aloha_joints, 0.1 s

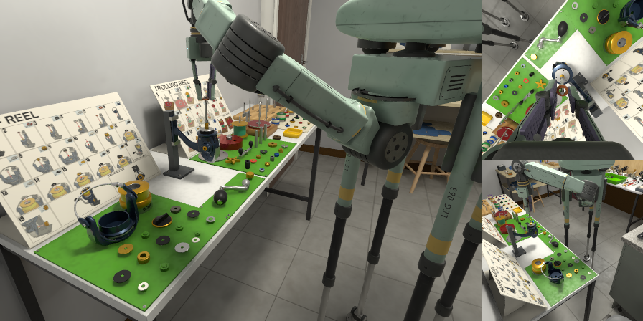R joints 5 119 70 91 60 107 -4, 469 -393 279, 0 0 -100, 98 -20 0, 20. Torso joints 604. Base. Camera 791 367 431, -46 -79 -41, -87 50 1
[0.081, 2.074, 1.219, 1.593, 1.039, 1.864, -0.076, 0.17, 0.604, 0.000, 0.000, 0.000]

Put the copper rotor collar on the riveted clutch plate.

[0.062, 2.034, 1.246, 1.666, 1.067, 1.811, -0.096, 0.13, 0.604, 0.000, 0.000, 0.000]
